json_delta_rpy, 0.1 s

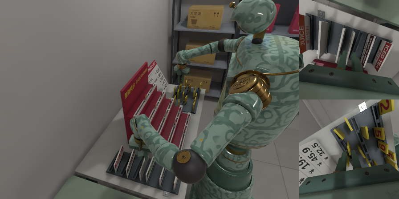R 448 -402 98, 0 0 -100, -99 16 0, 16. L 411 349 98, 0 -1 -100, 99 14 0, 16. Base. Camera 138 834 824, 35 -74 -58, -91 -40 -3

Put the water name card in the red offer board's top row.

{"right": {"position": {"x": 0.0, "y": -0.1, "z": -0.3}}}
